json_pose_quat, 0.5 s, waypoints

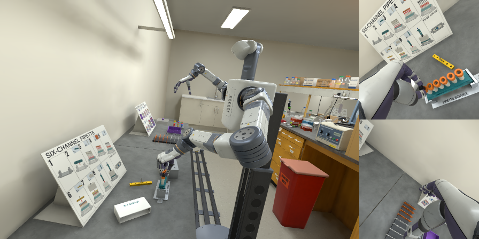R 376 -409 462, 0 0 -100, 100 0 0, 96, tips 15 -12 123, 21 106 124, 4 106 125, -13 107 122, -28 104 102. L 446 234 121, 1 0 -100, -100 -6 -1, 2, tips 15 -35 125, 16 -59 126, 7 -45 64, -10 -42 58, -22 -41 52. Base. Camera 434 1026 565, -4 -98 -22, -99 2 12
{"right": {"position": [0.376, -0.409, 0.462], "rotation": [0.000, 0.707, 0.707, 0.000], "gripper": 0.096, "thumb": [0.015, -0.012, 0.123], "index": [0.021, 0.106, 0.124], "middle": [0.004, 0.106, 0.125], "ring": [-0.013, 0.107, 0.122], "little": [-0.028, 0.104, 0.102]}, "left": {"position": [0.446, 0.234, 0.121], "rotation": [0.004, -0.727, 0.687, -0.005], "gripper": 0.002, "thumb": [0.015, -0.035, 0.125], "index": [0.016, -0.059, 0.126], "middle": [0.007, -0.045, 0.064], "ring": [-0.010, -0.042, 0.058], "little": [-0.022, -0.041, 0.052]}, "base": [0.000, 0.000, 0.000]}

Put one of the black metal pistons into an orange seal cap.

{"left": {"position": [0.445, 0.203, 0.153], "gripper": 0.012, "thumb": [0.014, -0.028, 0.124], "index": [0.015, -0.066, 0.125], "middle": [0.007, -0.045, 0.069], "ring": [-0.010, -0.041, 0.062], "little": [-0.021, -0.040, 0.056]}}
